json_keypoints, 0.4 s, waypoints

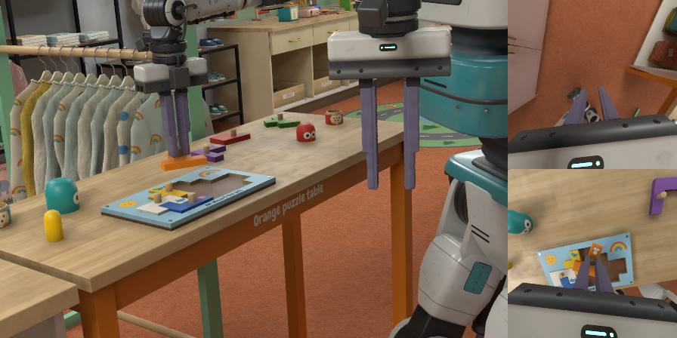R 544 -240 84, 0 0 -100, -95 -32 0, 12. L 369 362 173, 0 0 -100, 91 -42 0, 29. Camera 692 1131 430, -20 -94 -28, -97 23 -7
{"right": {"points": [544.6, -240.3, 204.4, 559.8, -234.9, 84.4, 529.0, -245.2, 84.4]}, "left": {"points": [369.6, 362.0, 293.1, 391.9, 351.6, 173.1, 346.9, 372.2, 173.1]}}

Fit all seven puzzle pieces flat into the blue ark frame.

{"right": {"points": [536.3, -192.6, 193.3, 543.1, -185.2, 73.3, 528.9, -200.0, 73.3]}, "left": {"points": [369.6, 362.1, 293.1, 391.9, 351.6, 173.1, 346.9, 372.2, 173.1]}}
